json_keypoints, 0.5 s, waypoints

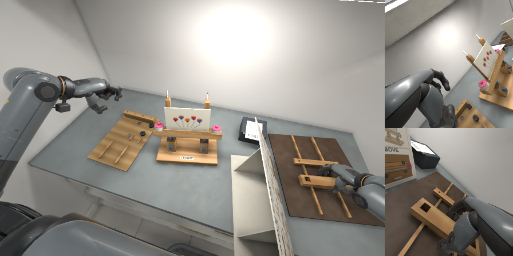R 542 -421 39, -1 1 -100, 98 19 0, 56, tips 17 10 124, 27 83 125, 6 83 125, -16 83 121. L 470 430 299, 25 -8 -96, -91 32 -26, 19, tips 17 -21 108, 26 -71 109, 6 -43 74, -13 -40 67. Base. Head 17 49. Camera 125 23 685, 63 19 -75, 29 -96 0
{"right": {"points": [542.5, -422.0, 158.7, 504.5, -428.3, 38.8, 579.3, -413.6, 38.6], "thumb": [17.1, 10.4, 123.8], "index": [26.8, 83.1, 125.0], "middle": [5.6, 83.2, 124.7], "ring": [-15.8, 83.1, 120.9]}, "left": {"points": [439.9, 440.3, 414.9, 452.2, 436.8, 294.0, 487.8, 424.2, 304.3], "thumb": [17.3, -21.4, 107.7], "index": [26.2, -70.9, 108.8], "middle": [5.6, -43.3, 74.4], "ring": [-13.1, -40.5, 66.8]}, "base": [0.0, 0.0, 0.000], "head": [0.296, 0.855]}

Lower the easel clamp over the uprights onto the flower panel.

{"right": {"points": [542.9, -421.8, 153.9, 505.7, -428.2, 34.1, 578.6, -413.7, 33.7], "thumb": [17.1, 13.0, 123.8], "index": [26.7, 81.1, 125.0], "middle": [5.6, 80.8, 124.7], "ring": [-15.8, 80.6, 120.9]}, "left": {"points": [440.0, 440.5, 414.7, 452.2, 437.0, 293.8, 488.0, 424.3, 304.1], "thumb": [17.4, -21.3, 108.1], "index": [26.1, -71.5, 109.1], "middle": [5.6, -43.3, 74.5], "ring": [-13.1, -40.7, 66.4]}}
